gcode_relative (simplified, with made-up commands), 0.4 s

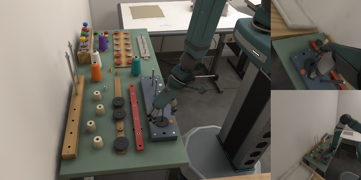R 487 170 895, -6 0 -100, 95 31 -6, 69, tips 15 3 124, 22 88 126, 4 87 125. Base. Camera 669 683 1513, -11 -74 -67, -99 14 0

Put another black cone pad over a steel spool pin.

G91 G1 X7.4 Y2.7 Z58.6 A0.0 B0.0 C0.0 S72.1
M100 (middle) 0.0 4.1 1.1
